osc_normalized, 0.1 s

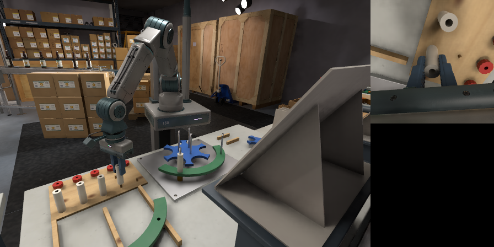R 498 -337 75, 0 0 -100, -78 -63 0, 20. Base. Camera 1098 -338 470, -86 36 -36, 38 93 2

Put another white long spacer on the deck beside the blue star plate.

[-0.025, 0.058, 0.085, 0.000, 0.000, 0.000, 1.00, 0.000, 0.000, 0.000]
